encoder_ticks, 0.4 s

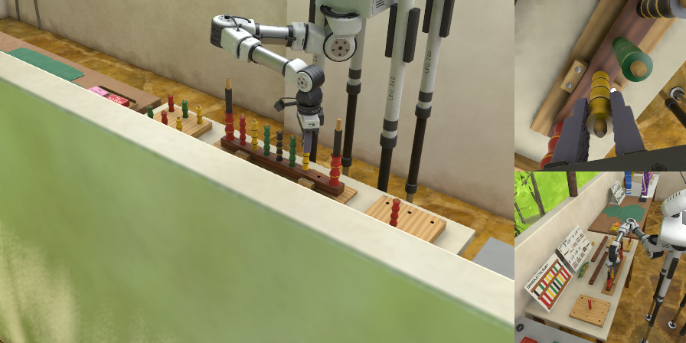R joints 52 97 -90 140 -86 85 -48, 537 96 131, 0 0 -100, -70 -71 0, 20. Torso joints 683. Base. Camera 1873 991 1139, -64 -52 -57, -63 78 0
2641,3148,1023,3640,1073,3015,1503,20,683,0,0,2048

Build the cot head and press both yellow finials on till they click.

2639,3142,1004,3640,1055,3008,1505,0,683,0,0,2048
